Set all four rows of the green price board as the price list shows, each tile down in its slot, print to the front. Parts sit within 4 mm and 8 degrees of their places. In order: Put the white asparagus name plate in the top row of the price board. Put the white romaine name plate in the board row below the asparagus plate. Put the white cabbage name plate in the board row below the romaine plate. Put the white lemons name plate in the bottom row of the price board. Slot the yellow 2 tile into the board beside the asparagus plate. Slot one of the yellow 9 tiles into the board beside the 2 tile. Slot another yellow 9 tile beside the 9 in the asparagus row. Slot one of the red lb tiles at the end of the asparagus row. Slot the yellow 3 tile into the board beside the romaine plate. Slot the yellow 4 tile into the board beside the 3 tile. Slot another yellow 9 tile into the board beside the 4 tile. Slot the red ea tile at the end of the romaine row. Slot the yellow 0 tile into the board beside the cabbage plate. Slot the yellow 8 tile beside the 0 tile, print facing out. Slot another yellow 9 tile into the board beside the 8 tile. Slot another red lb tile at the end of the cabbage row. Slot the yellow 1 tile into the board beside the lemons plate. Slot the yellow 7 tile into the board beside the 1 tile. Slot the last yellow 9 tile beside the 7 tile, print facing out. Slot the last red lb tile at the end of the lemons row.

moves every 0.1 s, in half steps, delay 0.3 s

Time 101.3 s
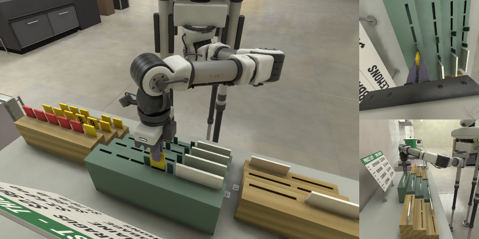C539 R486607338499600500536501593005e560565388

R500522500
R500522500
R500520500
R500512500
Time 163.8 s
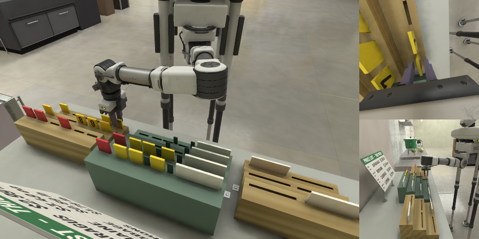C539 R439643413499600501536500593025e521572377

hold
R500494500
R500484500
R500466500
R500446500
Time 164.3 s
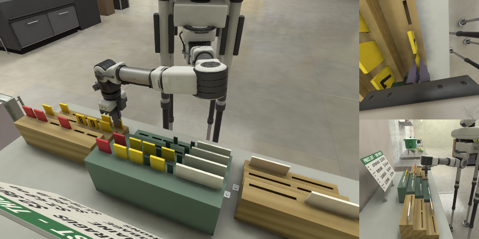C539 R439643413499600501536500593005e521572377

R506428496
R518420488
R538424473
R562434457
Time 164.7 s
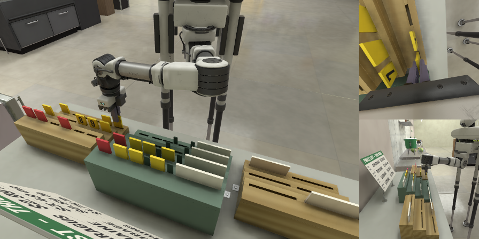C539 R439637413499600500536500593005e522568377

R580450445
R590464439
R591474435
R594480434
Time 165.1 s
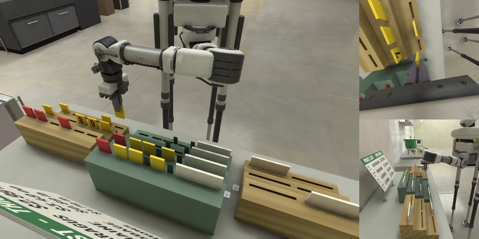C539 R446621408498600500536500593005e533562380

R594484434
R594486434
R594488434
R594490434
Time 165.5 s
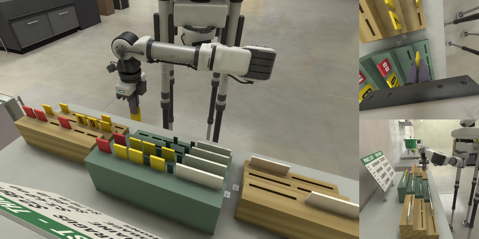C539 R464615395498600500536500593005e555563386

R593498436
R586512441501500498500
R566530452e543506536
R541548470e529496528
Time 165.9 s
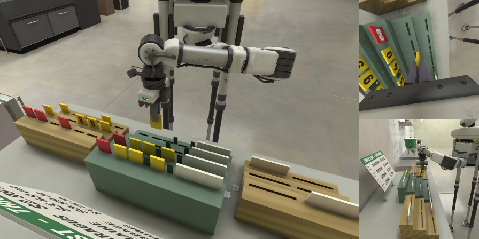C539 R483613382498600500536501593005e573567395

R520556485e516506513
R507554494
R502542496
R500526500
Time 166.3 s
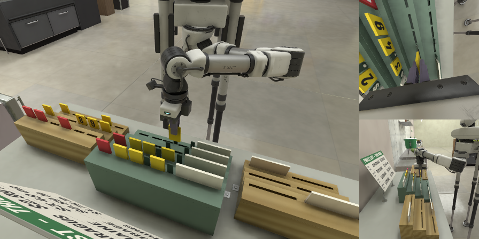C539 R497618372499600501536500593005e582569403

hold
R499502502
R500500500
hold
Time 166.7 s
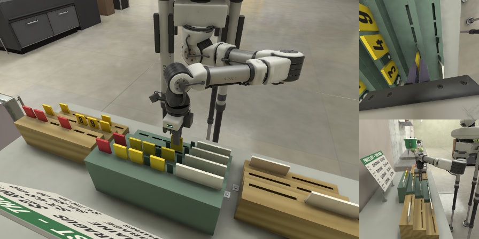C539 R498627371499600500536500593005e583573403

hold
R500506500
R500514500
R500520500
R500522500
R499522502
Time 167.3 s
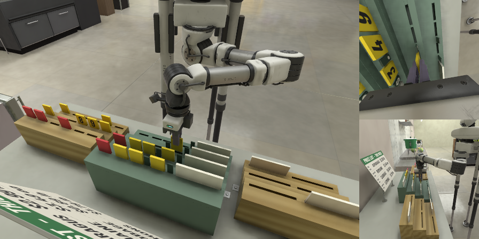C539 R498627371499600500536500593005e583573403

R500522500
hold
R500504500
hold
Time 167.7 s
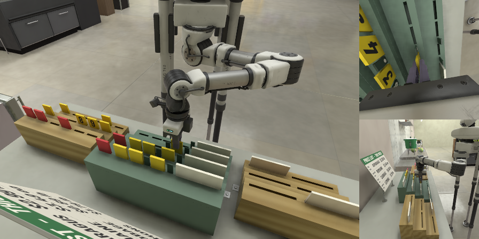C539 R498632372499600500536500593005e583575403

hold
R500502500500500500520
hold
hold
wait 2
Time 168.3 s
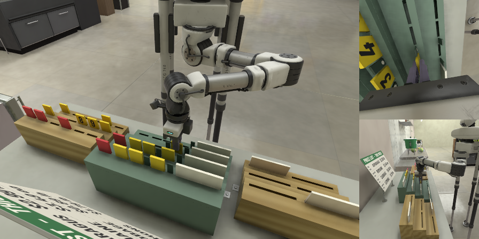C539 R498633372499600500536500593005e584576403

hold
R500494500
R500484500
R497468501
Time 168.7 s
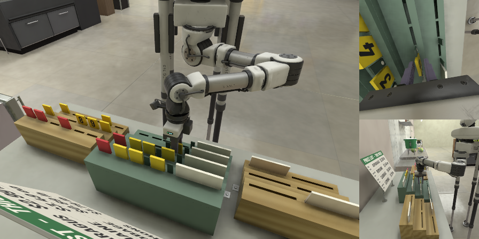C539 R498633372499600500536500593025e584576403

R489448504
R469440511
R442442523
R417456532
